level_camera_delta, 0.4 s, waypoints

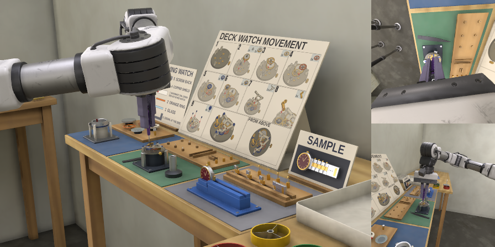R -104 341 1367, 0 100 0, 75 0 67, 8. Base. Camera 1281, -1 25 97, 100 5 0

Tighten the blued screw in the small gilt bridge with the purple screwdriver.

R500502501500612499493 B500500500
